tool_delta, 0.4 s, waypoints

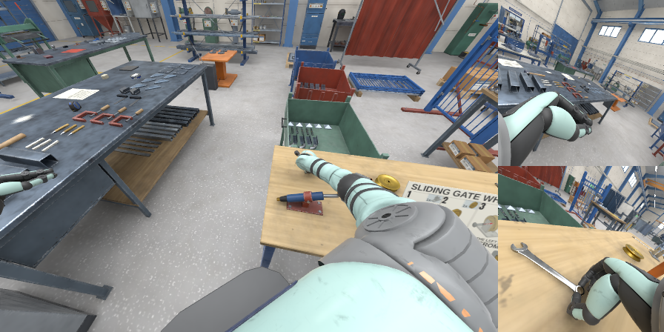R 341 685 608, -5 97 25, 97 0 22, 5, tips 15 25 90, 15 49 92, 5 36 62. L -476 302 258, 50 31 81, 85 0 -53, 0, tips 12 -34 104, 20 -40 105, 5 -41 105. Base. Head -29 46. Camera 683, 0 72 69, 100 0 0

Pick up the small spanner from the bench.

R500500500500500500495t500508497i502492495m500500496 L500500500500500500500t500496499i500500500m500501499 B500500500 E500499
